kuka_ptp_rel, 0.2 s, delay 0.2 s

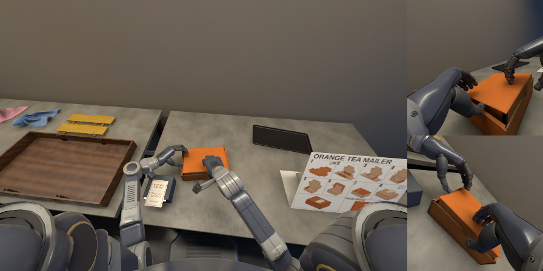R joints -28 -10 -7 114 -14 -60 18, 383 -22 904, 14 5 -99, 93 32 15, 49, tips 15 17 124, 21 80 126, 4 81 125, -13 79 122, -28 80 109. L joints 23 -1 -5 85 77 -71 -59, 450 102 904, 13 -71 -69, -79 35 -51, 46, tips 15 -17 124, 21 -78 125, 4 -78 125, -13 -78 122, -27 -80 109. Torso joints 670. Base. Head 0 52. Camera 106 -1 1525, 62 0 -78, 0 -100 0

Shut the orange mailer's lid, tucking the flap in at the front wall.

R: PTP_REL {A1 0.27, A2 0.38, A3 0.23, A4 -0.25, A5 0.88, A6 -0.74, A7 -0.36}
R: GRIP(43.1)
R: SET_index({index_x -0.4, index_y -1.2, index_z -0.6})
R: SET_middle({middle_x 0.6, middle_y -1.1, middle_z -0.2})
L: GRIP(62.1)
